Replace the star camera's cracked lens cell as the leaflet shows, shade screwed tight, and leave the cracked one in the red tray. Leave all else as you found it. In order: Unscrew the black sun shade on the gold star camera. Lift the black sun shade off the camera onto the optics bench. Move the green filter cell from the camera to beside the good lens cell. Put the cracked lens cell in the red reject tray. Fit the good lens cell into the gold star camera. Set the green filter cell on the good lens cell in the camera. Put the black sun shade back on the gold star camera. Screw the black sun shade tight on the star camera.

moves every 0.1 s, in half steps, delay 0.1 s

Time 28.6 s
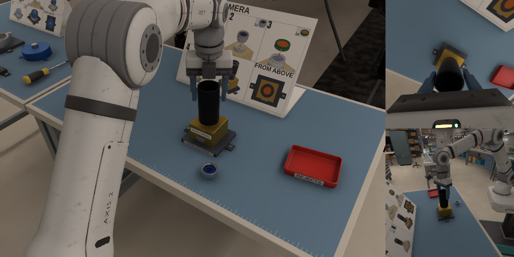C540 R508624426500600500600500493066e474543342

hold
hold
hold
hold
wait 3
R502498500500454500500
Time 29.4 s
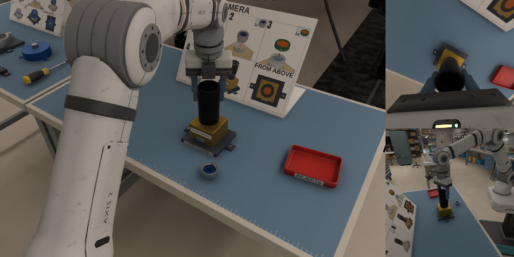C540 R508624426500600500600500493058e474543342

R502498500500408500500
R502496500500392500500
R502496500500390500500
R502494500502390500500
R502494500502390500500
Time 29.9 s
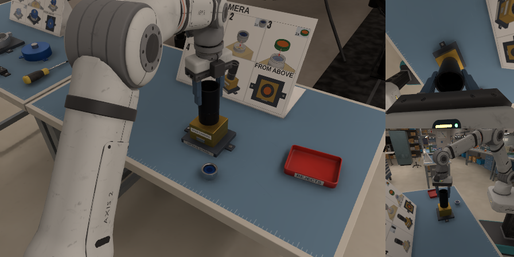C540 R508624426500600500578500562058e474543342

R502494500502390500500
R502492500502390500500
R502492500502390500500
R502490502502390500500
R502490502502390500500
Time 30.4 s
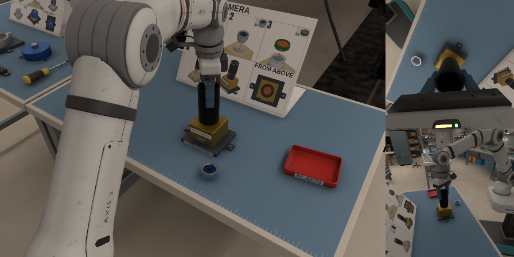C540 R508624426500600499487501599058e474543342

R502490502502390502500
R502490502502390502500
R502490502504390502500
R502490502504390502500
R502490502502390502500
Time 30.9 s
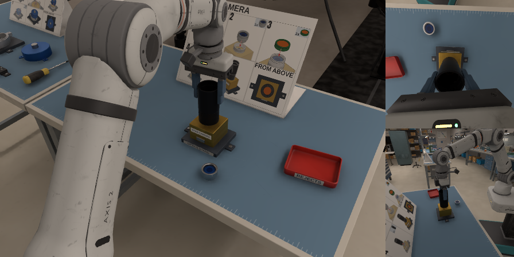C540 R508624426501600499413501550058e474544342

R502490502502390502500
R502490500502390502500
R502490500502390502500
R500490500502390504500
R500490500502390504500
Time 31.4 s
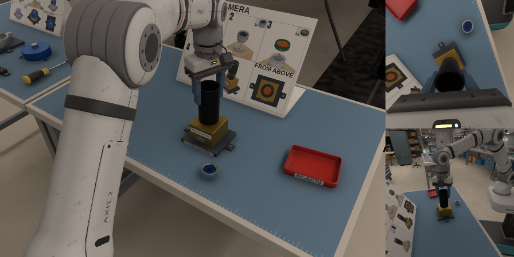C540 R508624426501600499418501443058e473543342

R502490500502390502500
R502490500502390502500
R502490500500390502500
R502492500500390502500
R502492500502390502500
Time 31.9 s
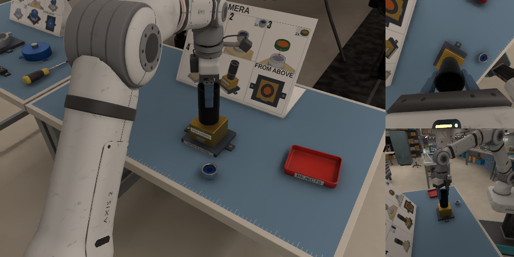C540 R508624426501600500507500400058e474543342

R502492500502392502500
R502492500502398502500
R500494500500436500500
hold
hold
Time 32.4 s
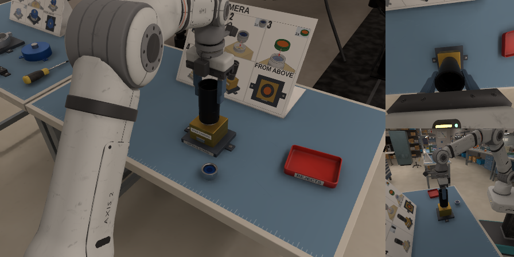C540 R509623426500600500582500442058e474543342

hold
R500494500
R500486500
R500474500
R500464500
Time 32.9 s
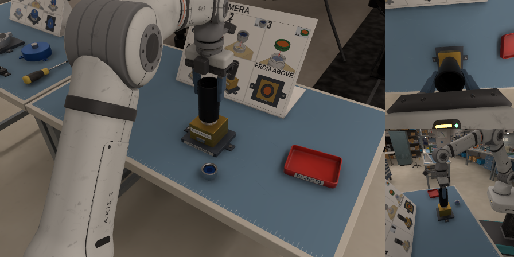C540 R508621426500600499582500443058e474543342

R500452500
R498448502
R487452523
R473466546500502500500
R462490568500506500500
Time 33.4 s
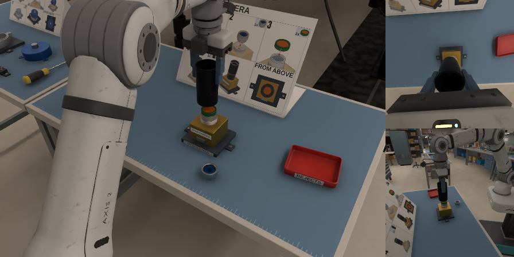C540 R507609429500600500582500442058e473543342

R456512579500506500500
R456536579500506500500
R460554570500506500500
R467568558502506502500
R475578545502508502500
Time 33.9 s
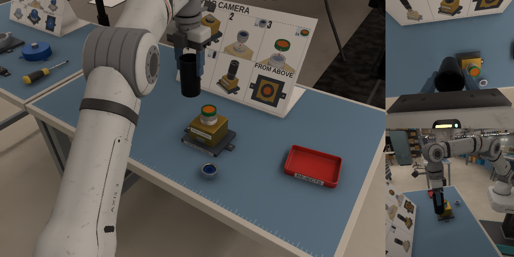C540 R496617449500600499578499438058e471558358

R482582531500508500500
R489580521
R495566510502504500500
R498550504502504500500
R498532500
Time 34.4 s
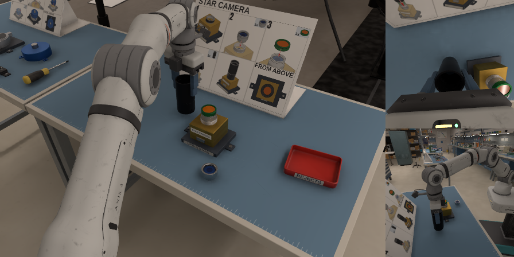C540 R492638456500600500575500434058e470569366

R498522498
R500510498
R500504500500500500516
R500502500
hold
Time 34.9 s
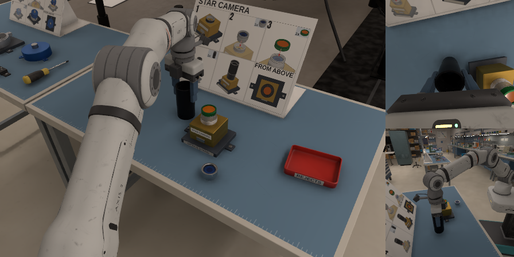C540 R492642456500600500574500433058e470570366

hold
hold
hold
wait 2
R500488500
R500472500
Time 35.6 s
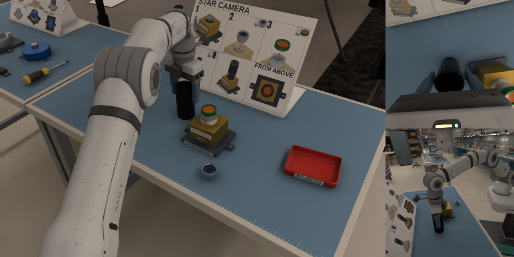C540 R492643456500600500575500433074e470570367

R500450500
R502438498502500498497
R507444490509504489500
R515460479517506483500
R522474467521506477496
